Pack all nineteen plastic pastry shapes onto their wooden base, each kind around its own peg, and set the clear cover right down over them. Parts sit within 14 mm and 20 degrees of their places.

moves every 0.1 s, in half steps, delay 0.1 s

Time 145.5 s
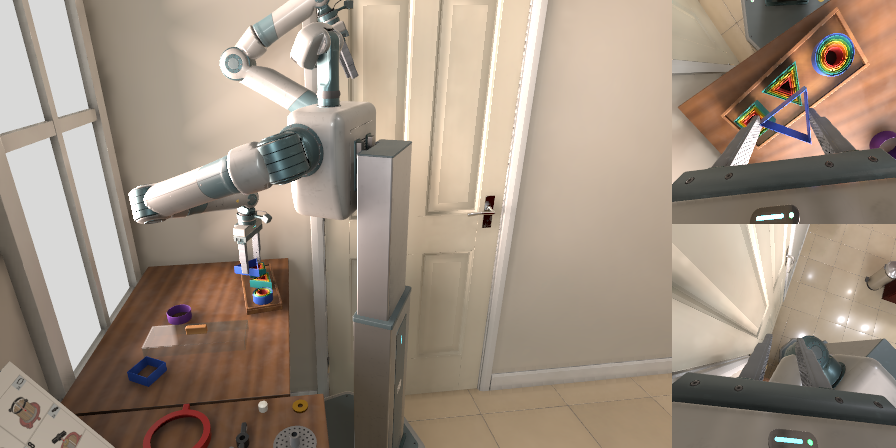C523 R514527631540591512529500404042e420515623 L423688592499600500474500404082e372603526

L555518488
hold
hold
hold
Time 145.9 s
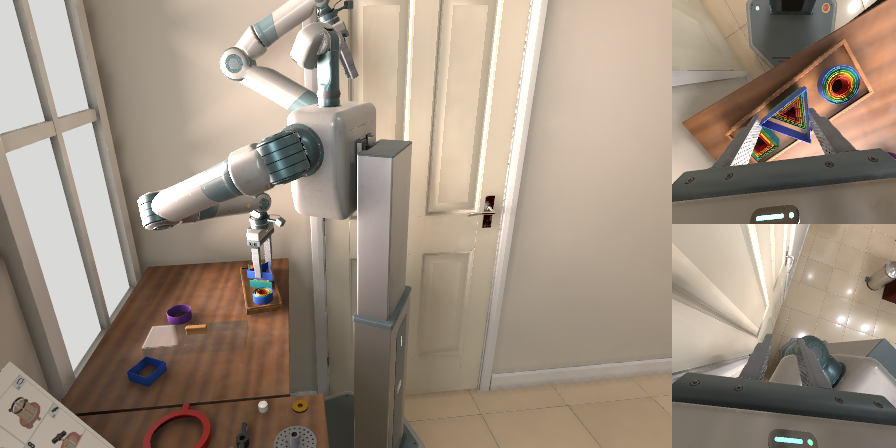C523 R514527631539591512529500404042e420516623 L432691590500600501476501403082e375609529

L502500498498500500500
L502506496
L502514496498500500500
L502524496
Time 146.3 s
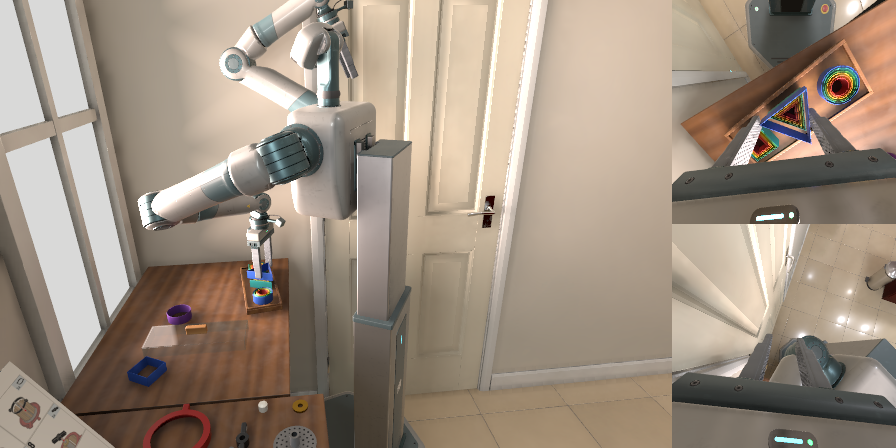C523 R514527631540591512529500404042e420516623 L432692590500600500476500403082e375609529

L500534498
L502540498
L502536500
L502528500500500500511
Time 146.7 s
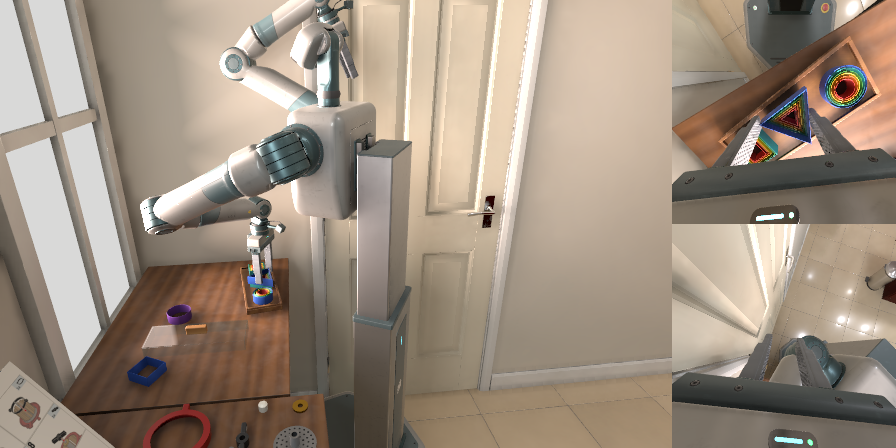C523 R514527631539591512529500404042e420516623 L432698589500600499476499403082e377612528

hold
L502506498
hold
L500494498
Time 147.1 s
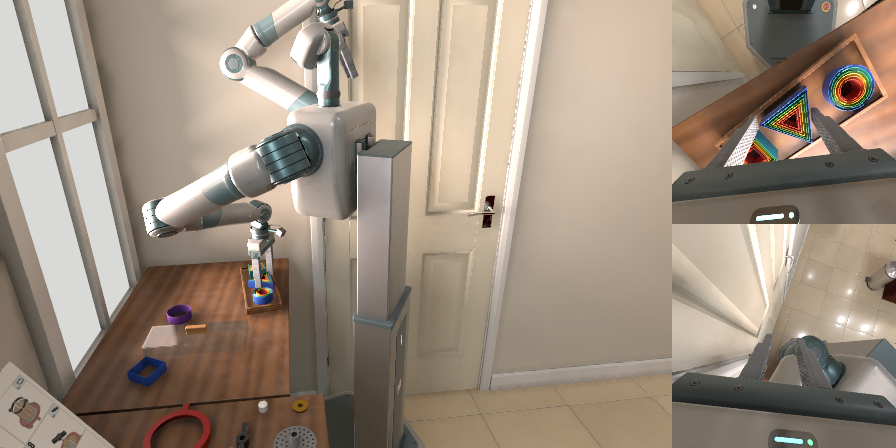C523 R514527631540591512529500404042e420516623 L432701590500600499476499403093e378614528

L500464500
L498432494
L484424465
L467438429500502500497
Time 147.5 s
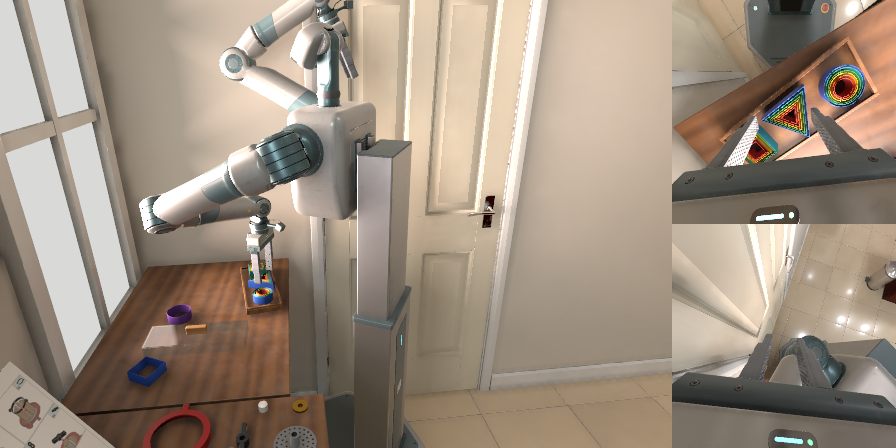C523 R514527631540591512529500404042e420516623 L431694589500600500476500403093e376611528

L451464400500504500496
L444482388
L442494384500504500497
L442498384
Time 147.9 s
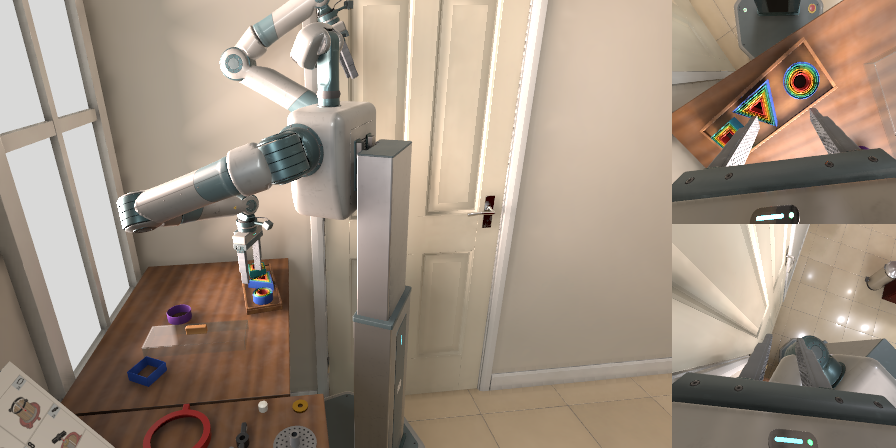C523 R514527631540591512529500404042e420516623 L423688573500600500474500403086e370604513

L442498384498504500500
L442498384e496456357
L442498384498504500500e506452360
L442500386e514450359
